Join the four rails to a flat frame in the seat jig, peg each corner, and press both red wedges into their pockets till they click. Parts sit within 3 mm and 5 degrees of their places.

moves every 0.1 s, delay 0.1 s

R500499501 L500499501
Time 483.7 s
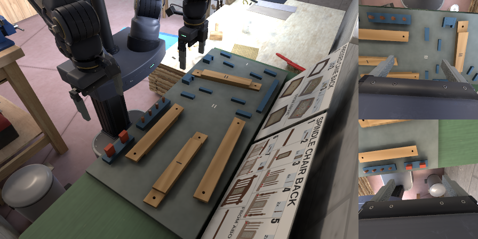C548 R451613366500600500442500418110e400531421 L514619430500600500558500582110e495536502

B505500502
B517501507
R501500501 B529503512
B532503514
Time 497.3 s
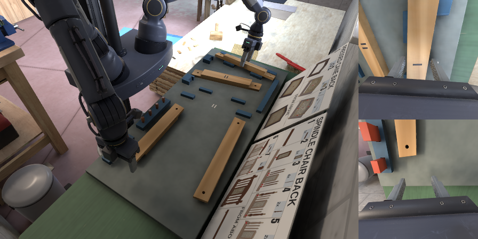C548 R460657346499600500588500452060e429543392 L584671498480595476561531573059e544562540

L498498499500500500460
L499499500
L499500500500500500460
L499500500500500500490
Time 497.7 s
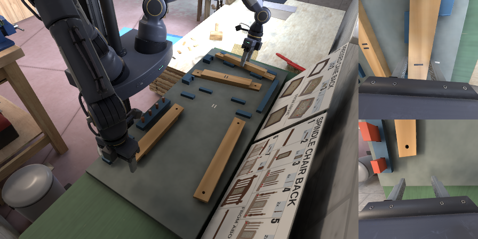C548 R460657346499600500588500452060e429543392 L584671498480595476561531573045e544562540

L499500500500500500490
L499499500501500499490
L500495500505500496500
L500491499509500492500
L500488499511500490500
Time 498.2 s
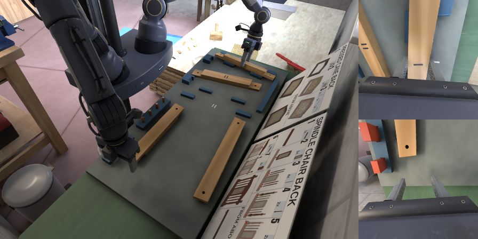C548 R460657346499600500588500452060e429543392 L584670498481596477561529574045e543561538

L499488499510500491500
L500491500506500495500
hold
hold
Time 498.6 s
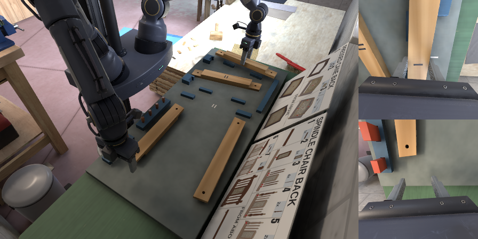C548 R460657346499600500588500452060e429543392 L584666497493599491563511577045e539554532

hold
hold
L499501501
L499504501
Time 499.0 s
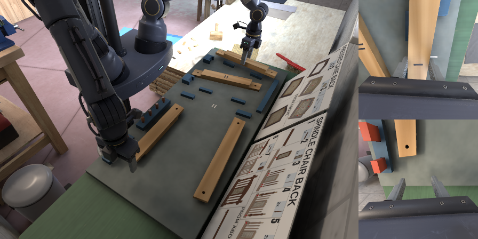C548 R460657346499600500588500452060e429543392 L584666497493599492563510577045e539554532

L499505501
L500505501
L501503503
L502501504501500500500
